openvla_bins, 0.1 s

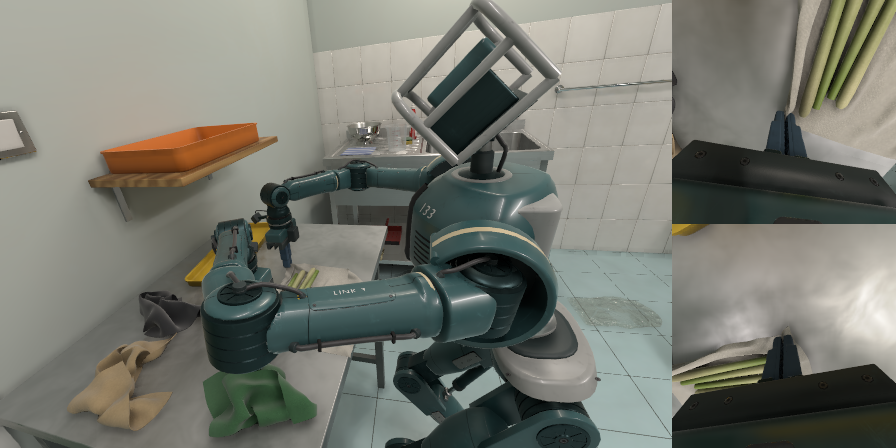R -142 112 917, 9 90 42, 25 -43 87, 2. L -191 209 722, 7 90 43, 96 5 -27, 2. Base. Camera 1330, -10 -90 -42

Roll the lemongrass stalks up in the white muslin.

126 128 128 128 129 128 7 126 128 128 128 128 127 7 128 128 128
